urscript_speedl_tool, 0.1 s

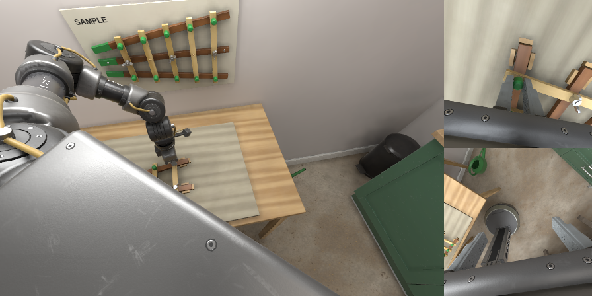R 517 229 83, 0 100 0, 85 0 -53, 110. L -201 714 401, 0 100 0, 32 0 -95, 17. Base. Head 32 57. Camera 768, 0 84 54, 100 0 0

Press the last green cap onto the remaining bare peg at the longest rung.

speedl(in_tool([0.000, 0.000, 0.000, 0.00, 0.00, 0.00]), a=5) # right
rq_move(0) # right
speedl(in_tool([-0.004, -0.005, 0.045, 0.00, 0.00, 0.00]), a=5) # left
rq_move(255) # left
set_base([0.000, 0.000, 0.00])
set_head([0.00, 0.00])
